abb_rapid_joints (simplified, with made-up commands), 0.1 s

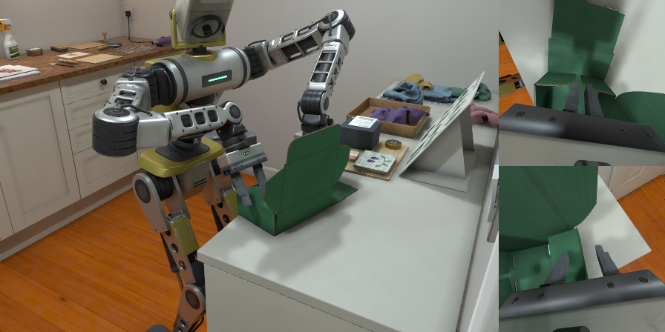R joints 90 48 -99 137 -129 89 -81, 395 -157 86, 54 -7 -84, -12 -99 0, 50. L joints 118 17 -129 106 -74 54 -20, 417 62 65, 10 -1 -100, 99 -13 10, 12. Torso joints 385. Base. Camera 976 -843 597, -60 68 -43, 75 66 1
T_ROB_R: MoveAbsJ [90.0,47.6,-99.4,137.3,-129.4,88.6,-80.8], v10, fine, tool0;
T_ROB_R: g_MoveTo 50.3;
T_ROB_L: MoveAbsJ [118.3,16.7,-128.7,106.2,-74.4,54.5,-20.4], v10, fine, tool0;
T_ROB_L: g_MoveTo 11.5;
Set_torso [384.8];
Set_base [0.0,0.0,0.0];

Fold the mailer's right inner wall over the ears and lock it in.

T_ROB_R: MoveAbsJ [86.2,44.1,-103.7,137.4,-142.1,90.6,-75.4], v200, fine, tool0;
T_ROB_R: g_MoveTo 45.3;
T_ROB_L: MoveAbsJ [117.0,16.4,-129.1,105.6,-74.5,53.9,-20.9], v60, fine, tool0;
T_ROB_L: g_MoveTo 14.0;
Set_torso [383.9];
